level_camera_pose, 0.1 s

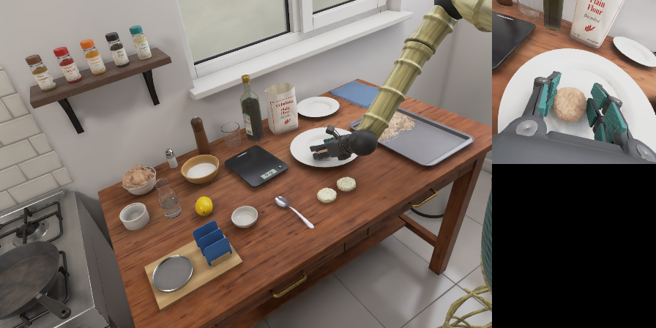R 175 735 1018, -42 54 73, 86 0 50, 56. Base. Camera 1632, -10 60 80, 99 16 0
R544684505458554573586500550056 B500500500

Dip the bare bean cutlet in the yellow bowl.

R544684505458555572586500550055
